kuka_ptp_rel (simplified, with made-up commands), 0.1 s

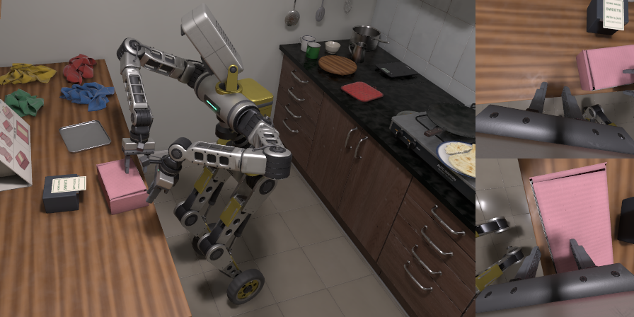R joints 118 15 -123 107 -81 52 3, 423 -12 82, 20 12 -97, 97 -13 19, 58. L joints 125 63 -120 116 -86 60 25, 469 230 166, 41 -21 -89, -46 -89 0, 30. Torso joints 357. Base. Camera 875 1224 1141, -48 -64 -60, -84 54 8

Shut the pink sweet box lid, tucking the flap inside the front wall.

R: PTP_REL {A1 -0.21, A2 0.02, A3 0.12, A4 -0.30, A5 0.50, A6 0.20, A7 -0.44}
R: GRIP(57.5)
